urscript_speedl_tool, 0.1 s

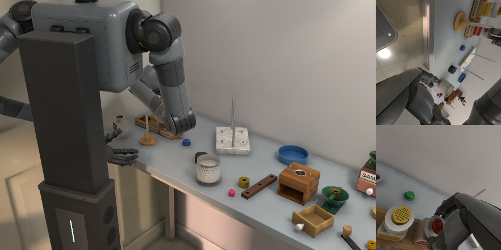R -71 713 1544, 0 100 0, 87 0 50, 42, tips 17 13 124, 26 72 125, 6 71 124, -14 43 56. L -215 675 1211, 93 -35 -12, -37 -90 -24, 96, tips 17 13 122, 29 -106 123, 6 -107 125, -18 -107 121. Base. Camera 818, 0 45 90, 100 0 0

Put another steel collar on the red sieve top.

speedl(in_tool([0.003, -0.003, -0.015, -0.01, 0.01, -0.08]), a=5) # right
rq_move(183) # right
set_thumb([-0.008, -0.076, 0.016]) # right
set_index([0.000, 0.042, 0.010]) # right
set_middle([0.000, 0.040, 0.016]) # right
set_ring([0.000, 0.000, 0.000]) # right
speedl(in_tool([0.000, 0.000, 0.000, 0.00, 0.00, 0.00]), a=5) # left
rq_move(0) # left
set_thumb([0.000, 0.000, 0.000]) # left
set_index([0.000, 0.000, 0.000]) # left
set_middle([0.000, 0.000, 0.000]) # left
set_ring([0.000, 0.000, 0.000]) # left
set_base([0.000, 0.000, 0.00])
